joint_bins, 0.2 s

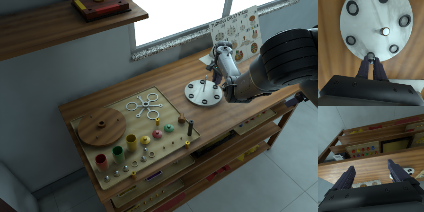R joints -35 19 -16 135 -11 -71 17, 287 -158 144, 40 14 -91, -34 94 0, 94. L joints 29 -6 -12 56 -12 -86 -49, 573 101 65, 0 0 -100, 97 26 0, 18. Torso joints 568. Base. Camera -324 625 923, 67 -15 -73, -22 -98 0

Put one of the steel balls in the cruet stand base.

128 128 128 128 128 128 128 255 130 129 124 119 130 136 129 0 128 128 128 128
